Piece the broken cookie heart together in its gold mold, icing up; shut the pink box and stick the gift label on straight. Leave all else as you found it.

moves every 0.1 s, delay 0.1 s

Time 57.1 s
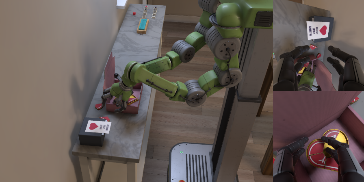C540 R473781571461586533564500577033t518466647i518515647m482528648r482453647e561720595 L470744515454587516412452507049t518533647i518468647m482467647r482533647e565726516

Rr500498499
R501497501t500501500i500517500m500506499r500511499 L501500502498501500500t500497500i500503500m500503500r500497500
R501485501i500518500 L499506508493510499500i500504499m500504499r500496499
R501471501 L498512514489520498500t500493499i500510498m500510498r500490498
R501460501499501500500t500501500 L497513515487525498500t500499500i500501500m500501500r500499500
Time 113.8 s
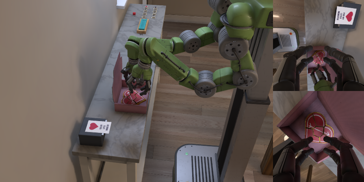C540 R496762580499600500428500569025t518479646i518520645m482520645r482481645e569711603 L498735534482598505402481509026t518522646i518479645m482480645r482520646e577716520

R500452502500512499500t500516495i500479492m500480492r500520492 L454496516503502486500t500486495i500519493m500520492r500480492
R501450504499521499500t500501500i500499500m500499500r500501500e496486499 L453497517503501491500t500499500i500501500m500501500r500499500e445468509
R503454512499527499500t500495502i500508503m500508503r500492503e494496500 L458497517502501496500t500504502i500494502m500493503r500507503e456475509
R503464525499530499500r500487505e493499502 L466497515e467482508
R503478535499531499500 L478498510i500495502
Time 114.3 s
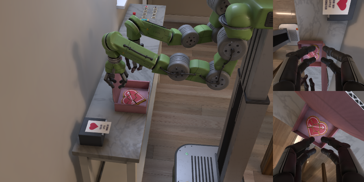C540 R495737584499600499456501590020t518481646i518517645m482517645r482483645e566703604 L474733542503600509401502512021t518519646i518482645m482483645r482517646e547696524

R503490539499532498500 L491498505
R504497540499532498500
R503499538499531499500 L501500500
R502500537499531499500
R502500536499531499500
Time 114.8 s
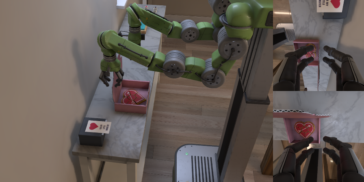C540 R496733605499600496515504599025t518479647i518521647m482521646r482479646e568699612 L470733544501600510401500512026t518521646i518479646m482479647r482521647e542693526

R502500535499531499500
R503499536499531498500
R503499536500530498500
R503499536500531498500
R499499533499531498500
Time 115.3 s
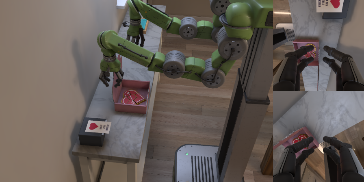C540 R496734625500600494568505573025t518479647i518521647m482521646r482479646e568699619 L470733544501600510401500512026t518521646i518479646m482479647r482521647e542694526

R492499528499530498500
R485499513499530498500e482497508
R478499488499531498500e480497499
R474499469500530498500e479497491
R473498461500528499500e478495487
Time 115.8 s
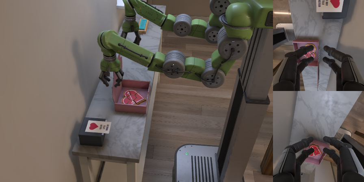C540 R488734630500600491597502522025t518479647i518521647m482521646r482479646e561697623 L470733544501600509401500512026t518521646i518479646m482479647r482521647e542694526

R476497462499524499500e480494487
R481498469499517499500e483495490
R488499480499510500500e488497493
R496499491
R500498498500501501500
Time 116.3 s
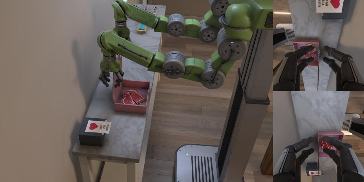C540 R477733614500600491599499489025t518479647i518521647m482521646r482479646e552694618 L469733544501600510401500512026t518521646i518479646m482479647r482521647e542694526

hold
hold
hold
R501500499
R502500499 L501499499
L502499499
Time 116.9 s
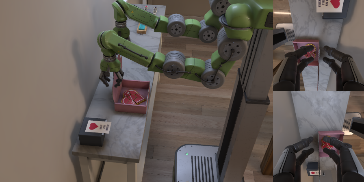C540 R477733614499600491599500488025t518479647i518521647m482521646r482479646e552694617 L470733544501600510401500512026t518521646i518479646m482479647r482521647e542694526

hold
hold
hold
R502506500500500501500t500505500i500495500m500495500r500504500 L501506500t500495500i500505500m500505500r500495500
R503513500500501501500e503508500 L501513500e500507500
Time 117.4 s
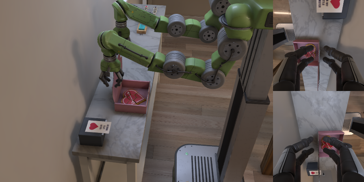C540 R478733614499600491599500488025t518479647i518521647m482521646r482479646e552694617 L470733544501600510401500512026t518521646i518479646m482479647r482521647e542694526

R503516500t500505500i500495500m500495500r500505500e504507500 L501515500500501501500t500495500i500505500m500505500r500495500e502508500
R502514500t500505500i500495500m500495500r500505500 L502514500t500495500i500505500m500505500r500495500
R502511499t500505500i500495500m500495500r500504500 L502511500t500495500i500505500m500505500r500495500
R501506500t500505500i500495500m500495500r500505500 L501506500t500495500i500505500m500505500r500495500
R501503500t500505500i500495500m500495500r500505500 L501503500t500495500i500505500m500505500r500495500
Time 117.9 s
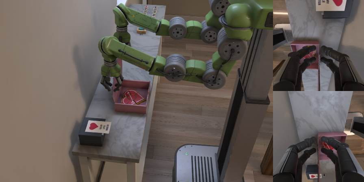C540 R478741614499600491599500487010t518488647i518513647m482514647r482485646e554698617 L470740544500600510401499512010t518513646i518486647m482486647r482514647e543698526

Rt500505500i500495500m500495500r500505500 Lt500495500i500505500m500505500r500495500
Rt500505500i500495500m500495500r500505500 L502500499t500495500i500505500m500505500r500494500
R502499500t500504500i500495500m500495500r500505500 L502500499500499500500t500496500i500505500m500505500r500494500
R504500499500504501500m500499500r500505500 L504500499500495501500t500494497i500510495m500510495r500489495
R507501499500510502500t500504498i500493497m500493497r500506497 L507501499501490501500t500484490i500525485m500525485r500474484
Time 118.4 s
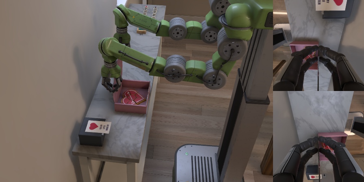C540 R478742614498600491599501487000t518494647i518508648m482508647r482491647e555700617 L470741544500600510401499511000t518506647i518493647m482492647r482508648e544700525

R513501497500517503500i500494497m500494497r500505497 L513502499501483503500t500489493i500518490m500518490r500481489
R517501495500524505500 L517501500501477505500t500497498i500506497m500508496r500492496
R521502492499529507500 L522502502502471506500t500501499i500501499m500503498r500497498
R523503489499533508500 L526503504504467507500
R524505486498535508500 L527505507505465507500i500501499r500495498
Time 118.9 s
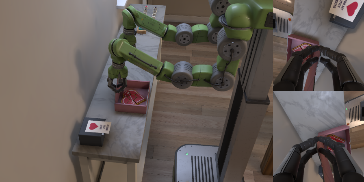C540 R485743612487599493588508452000t518494647i518507647m482507647r482491647e565709616 L476742544489599510404492475000t518507646i518494646m482493646r482508647e554709524

R523506483496536508500 L526506510505464507500t500499500
R521508482495536508500 L525508512507464507500m500503499
R519510481494535509500t500503498i500495497 L525509513509464507500t500498500i500502499
R518511479492535510500 L524511515511465507500t500487493i500518490m500518490r500474487
R517512478490534510500i500496498 L522512516512466507500t500476485i500532477m500532478r500457472
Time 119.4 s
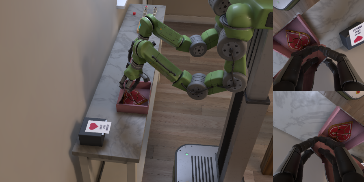C540 R496746605467594502535514408000t518494647i518507647m482505646r482484648e583724612 L489745548468594506444486419000t518507646i518493646m482494645r482516649e573724524

R515513478488531511500t500502499i500496498 L521513517514469507500t500482490i500526484m500525485r500461479
R513513479488526511500 L518512516514474507500t500490495i500516492m500513493r500471487
R508509486492514506500 L512508512509486504500t500497498i500506498m500501500r500481493
L506504508504496501500t500487492i500520488m500513492r500465482
R500502497499500499500 Lt500476484i500534474m500527479r500452468
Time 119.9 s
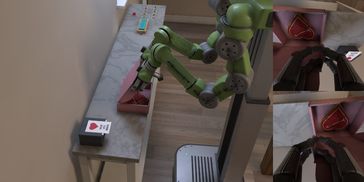C540 R503751597452587506483498401000t518494646i518507646m482501644r482479650e597734612 L498750554452587504492501400000t518505645i518494645m482502642r482517649e587734521

R499502497t500514493i500480489m500485492r500534485 Lt500473482i500538470m500530475r500448463
Rt500525484i500465476m500471479r500549471 Lr500449463
Rt500530479i500459467m500467472r500553462
R501501497m500469473r500551463
R508505496499500503500i500459468m500469474 L509507505503499502500t500474483i500539471
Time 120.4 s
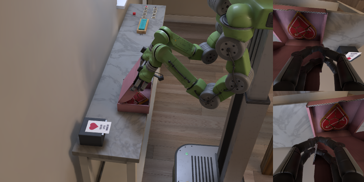C540 R503751597452588507482498402000t518496645i518506645m482497642r482485648e597734612 L498750554451587504493501400000t519504644i518495644m482504641r482516648e588735521

R517512495498502508500 L520513506505496507500
R521516495498502512500r500550464 L524518505505497509500
R520518496500499512500 L521520502504500510500
R516521497501498512500t500527481i500461469m500470475 L516523500503501511500i500539470
R512523498502498513500t500521486i500468478m500476483r500543474 L512525499502502512500
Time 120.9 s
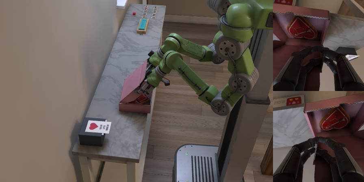C540 R510756596439579508480494402000t518496645i518505645m482497642r482485648e613738618 L505755555437578506496505400000t519503644i518494645m482504641r482516648e603738512

R510524499503497513500t500515490i500476485m500484489r500535481 L510526497501502512500
R508524501503497513500t500508495i500485492m500492496r500526489 L507525496500502511500
R505520501503498510500t500501498i500496497m500500501r500515494 L504522496500502509500r500450464
R503516500503498507500t500498500i500501500m500503502r500510497 L503518497500502506500i500541469
R500511500502498504500r500510496 L501513497499501502500m500529476
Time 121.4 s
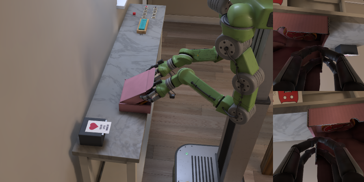C540 R515766597420559510486497401000t518494645i518506645m482501644r482487648e631737631 L510765554418557509491503400000t520501643i518492645m482503641r482515648e619737497

hold
Rt500502499i500497499m500497499r500511496
Rt500514492i500480488m500480488r500528486
Rt500523486i500469478m500469478r500539475
R499502498t500511492i500481487m500479486r500529483
R501502498t500480503i500515503m500513502r500495499
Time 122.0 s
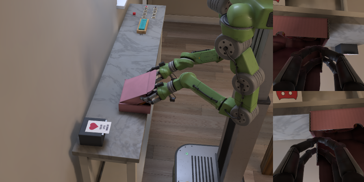C540 R515768598418556509487497401000t518495644i518505644m482502644r482490647e632736631 L510766553417555509490502400000t520501643i518492645m482503641r482515648e619737496

R502502499t500454504i500550505m500547504r500461501
R502502499501499499500t500450504i500557505m500551504r500452500
R502501500t500463499i500544500m500544499r500457498
R502500501i500519497m500521497r500480497
R502500501t500495499i500505498r500494499
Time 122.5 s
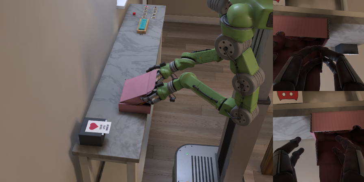C540 R517768598418557509488498401101t518442647i518558649m482553648r482444647e633736632 L510766553417555509490502401000t520501643i518492645m482503641r482515648e619737496

R502500500501500500500
R502500500t500501500i500499499
R502500500501499500500t500501500
R504499501t500501500
R506498501t500501500i500499500
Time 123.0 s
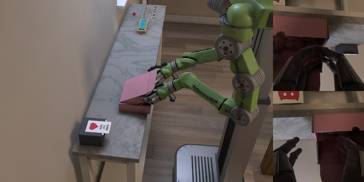C540 R518768598418557509488499401103t518440647i518560647m482558647r482442647e634735634 L510766553417555509490502401000t520501643i518492645m482503641r482515648e620737496

R508496500
R510493499t500501500
R513492499501500500500t500501500i500499500
R515492501
R513493509503498499500
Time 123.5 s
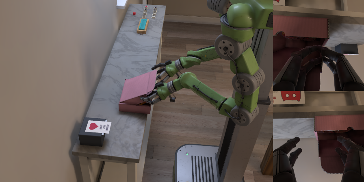C540 R525764598418557510488500401101t518441646i518559647m482558647r482442647e636733639 L510766553417555509490502401000t520501643i518492645m482503641r482515648e620737496

R511495518507496499500
R509497528511496498500
R506498536515496498500
R499497537512497496500
R490495533507499493500
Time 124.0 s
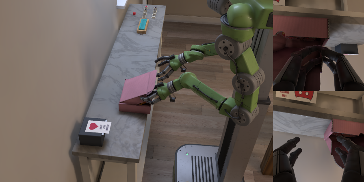C540 R530762612419557514496519402101t518442646i518558647m482558647r482442647e648727638 L510766553417555509490502401000t520501643i518492645m482503641r482515648e620737496

R475490523504499490500
R460486512503497486500
R455484504502494484500e427519480 Le499502502
R458484500500492484500
R462486496499491484500
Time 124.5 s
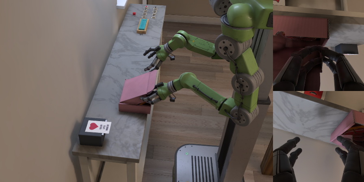C540 R513756620433573513507524403101t518442646i518558647m482558647r482442647e631734617 L510766553417555509490502401000t520501643i518492645m482503641r482515648e619737496

R465489491498491484500
R470493484498491484500
R474496477497490484500
R479499473497490484500
R483501470497490485500
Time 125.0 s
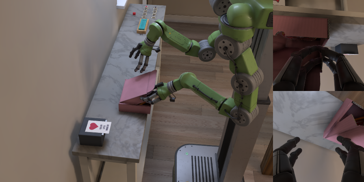C540 R497752611457590500531515406101t518442646i518558647m482558647r482442647e595732615 L510766553417555509490502400000t520501643i518492645m482503641r482515648e619737496

R485502469496489485500
R485502469494489485500
R485503469493489486500
R485503468492489487500
R484504466492490487500
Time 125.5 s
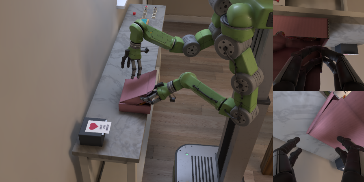C540 R489754593485598486552495414101t518442646i518558647m482558647r482442647e572722611 L510766553417555509490502400000t520501643i518492645m482503641r482515648e619737496

R483505465492490487500
R483511463492490487500
R485518463492491489500
R489522470492493492500
R494523481494496495500
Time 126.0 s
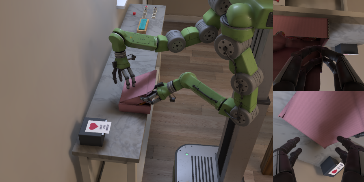C540 R482760573514595472562470428101t518442646i518558647m482558647r482442647e550711605 L510766553417555509490502400000t520501643i518492645m482503641r482515648e619737496

R498519490495498498500
R499513496496500501500
R500508499
hold
hold
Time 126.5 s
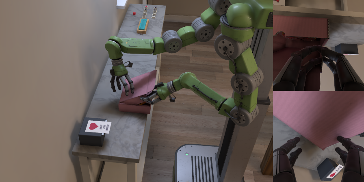C540 R481767568517593467563463432101t518442646i518558647m482558647r482442647e545711604 L510766553417555509490502401000t520501643i518492645m482503641r482515648e620737496

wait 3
R500500501
hold
hold
L501506499r500451466
L503506498t499482488i500536475m500524482r500455471
L504505498499500497500t499495497i500518490m500507495r500473487
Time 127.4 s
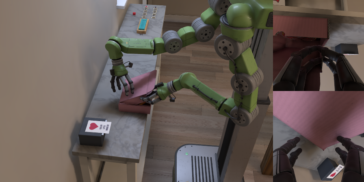C540 R481767569517593466563464431101t518442646i518558647m482558647r482442647e546711604 L510766553417555510490502401000t520501643i518492645m482503641r482515648e620737496

R501500500 L504505497t499510503i500499500m500488504r500494497
L505505497499500498500t499513503i500494501m500484504r500500498
L505502498t499509502m500484504
L504500499r500503500
L504499499499501499500m500497501
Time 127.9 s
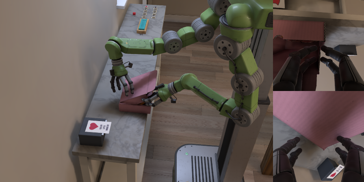C540 R481767569517593467563464431101t518442646i518558647m482558647r482442647e546712604 L512768551418556509490501401010t519513646i518488646m482486646r482514646e621737495

L504500499
L504500498
L505498498
L507496498499500500500i500499500m500501500
L510494498
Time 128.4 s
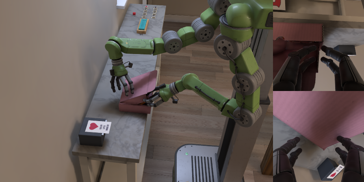C540 R481767569517593467563464431101t518442646i518558647m482558647r482442647e546712604 L514767550418557509489500401011t518514646i518486646m482485647r482515646e622736494

L513492498
L515491497
L515491494498501501500
L511492487493500501500
L507495478488498501500
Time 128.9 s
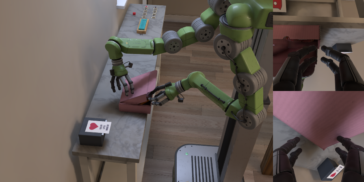C540 R481767569517593467563464431101t518442646i518558647m482558647r482442647e546712604 L521763547418557508488497401012t518514646i518486646m482486647r482515646e624733487

L501497469485499502500
L498497465482500501500
R503503499 L502495471482500499500
R506506498501500501500 L507492483484501498500
R506507498502500501500 L513490499484504497500
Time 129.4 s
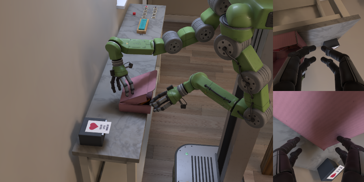C540 R481768568517593467563464431101t518442646i518558647m482558647r482442647e546712604 L522761531418557491488468406012t518514646i518486646m482486647r482515646e630729486

R506508498503500502500 L517490512485508496500
R505508498505501505500 L517491516485510495500
R504507497508501507500 L515491516486510495500
R503506497509501508500 L514492517486510495500
R503506497509501508500i500499500 L514494517486511495500
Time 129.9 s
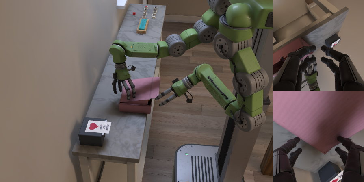C540 R483771567509596475565475428101t518442646i518559646m482558647r482442647e551716602 L530756537421561488470446422012t518514646i518486646m482486647r482515646e619729480

R503506498508501507500i500498500 L512497518486511495500
R502505499507501505500 L510499518486511495500
R501504499504501503500 L507501519488513495500
Ri500498501 L506503519489514494500
L505505518490514494500
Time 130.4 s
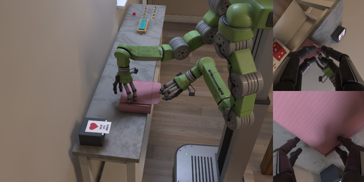C540 R483774567501599485565488425102t518442646i518559646m482558647r482442647e556719599 L535755548426566490447432450012t518514646i518486646m482486647r482515646e608731484

Ri500497501 L503506518490515495500
Re501502500 L501508518490516496500e499496508
Re501503500 L500510518491515496500e499496508
Ri500497501 L500511519491515496500
L500511520491516496500
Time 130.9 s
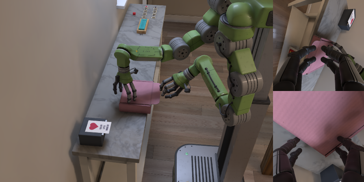C540 R483774567501599485565488425101t518442646i518559646m482558647r482442647e556719599 L536760557429571497432431477012t518514646i518486646m482486647r482515646e607731488

R501501501i500496501 L500512522491516497500
L499514525492516497500
L499514524495513497500
L499513522498509498500
L497515514
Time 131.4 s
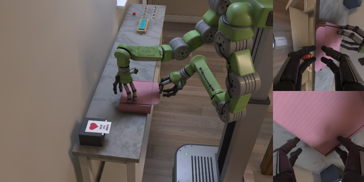C540 R483774567501599485565488425101t518442646i518559646m482558647r482442647e556719599 L535768570434575505425434506012t518514646i518486646m482486647r482515646e605734496

L495516505501502500500
Ri500495501 L496513500
L497509500
L499505500
R501501501
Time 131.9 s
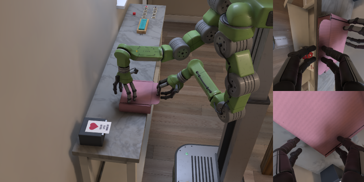C540 R483774567501599485565488425101t518442646i518559647m482558647r482442647e556719599 L532775573434575507425434508012t518514646i518486646m482486647r482515646e605735498

Ri500495501
Lr500499500
L501500500500500501500
L501503501500500505500
R501500501500499500500i500494501 L501507501501499509500r500499500
L500510501501499512500
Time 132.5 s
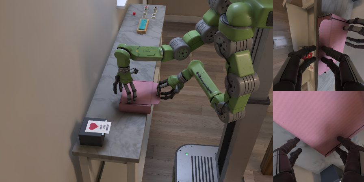C540 R483774567501599485565488425101t518442646i518559647m482558647r482442647e556719599 L532775573432573507428432508013t518514646i518486646m482486647r482515646e605735497

L497512501501500513500
R501500501499500500500i500496501 L495511501502500512500r500498501
Ri500497501 L493509501501500511500
Rt500501500i500499500 L495507501500500506500
R500501501i500501500 L497505501r500497501
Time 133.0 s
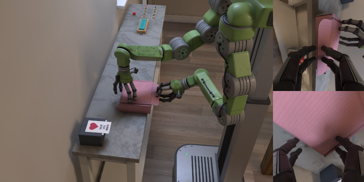C540 R483773566501599484566487426098t518441646i518555647m482558647r482442647e555719600 L531778573417555509445416505012t518514646i518486646m482486647r482515646e603737494

hold
R501501501500500500500t501502501i500501500
Ri500502500 Lt500498500i500502500m500502500r500498500
L500504500t500496500i500504500m500505500r500499500
R500500501499500499500t501502500i500502499 L502505500t500496500i500504500m500505500
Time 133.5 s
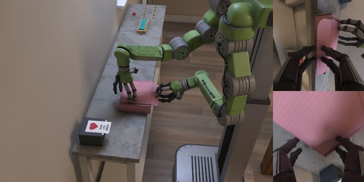C540 R483773567502599484566487426099t518441647i518556647m482558647r482442647e555719600 L530779573416553510447415505011t518513646i518486646m482486647r482515647e603737493

Ri500502499 L501504500t500501500i500505500m500506500r500499500
Rt500502500 L500503500i500505500m500506499
R501499501499500499500t500502500 L499502500t500499499i500502500m500501499
R501498501497500498500 L498501500t500491497i500508496m500509495r500488496
R500497501495500496500 L497499500m500509496
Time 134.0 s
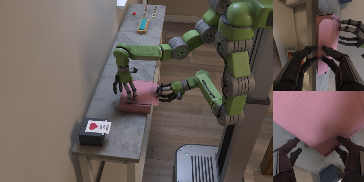C540 R483773567504598482566484427100t518442647i518558646m482558647r482442647e554719600 L531779573416554509447416506009t518515647i518491647m482491647r482518647e602737493

R500496502494500495500 L497496500
R500495503493500494500 L497490500499499497500r500490497
R500495503492499493500 L497484501499499496500i500509497m500511496r500490497
R500496502493499494500t501504501 L496481501t500493497i500510496m500512495
R501496502494500496500t501505501 L495481501500500500500t500493497i500512495m500513494r500493497
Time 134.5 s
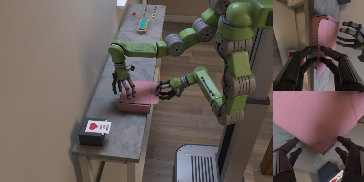C540 R482771568514594471565469431102t518440646i518558646m482558647r482442647e550715603 L530774573418557508444418506003t518510646i518492646m482493646r482512645e603736494

R502497501496501497500 L494486501501500502500t500493497i500512494m500514494r500492497
L492492502501500503500t500493497i500513494m500514493r500491497
Rt501508501 L490496502t500492497i500514493m500516492r500491497
Rt501510501 L488499503500500501500i500515492m500517491r500490496
R504501500500501499500t501513502 L487502503t500491497i500516492m500518491r500490496
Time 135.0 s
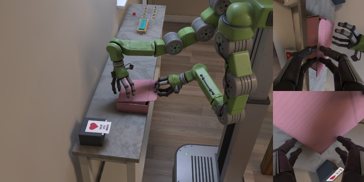C540 R482770568517593467565464433108t518434645i518558646m482558647r482442647e547714604 L526769573417555509446416506000t518509645i518493645m482493646r482509644e604736495

Rt502517502 L486505503t500491496i500518491m500520489r500489496
Rt502521503 L485506503t500490496i500520490m500521488r500488496
Rt503526503 L486505503t500489495i500519490m500521489r500485493
Rt503530504 L489503502t500489495i500521489m500522488r500484493
Rt504534504 Lt500490495i500523488m500524487r500484493
